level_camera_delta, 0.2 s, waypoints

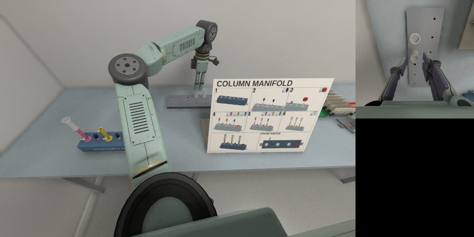R 111 383 570, 0 100 0, 2 0 -100, 39. Base. Head -10 50. Camera 488, 0 76 65, 100 0 0

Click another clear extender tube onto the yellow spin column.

R500513500 B500500500
